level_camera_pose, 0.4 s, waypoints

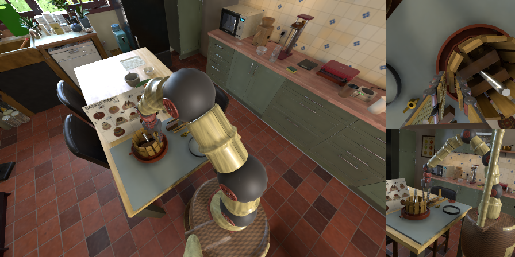R -223 748 436, 1 100 -1, -99 1 11, 19. Base. Camera 911, 0 82 57, 100 0 0
R444687359501600499401501511019 B500500500

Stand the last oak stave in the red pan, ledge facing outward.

R444682360500600499401501511019
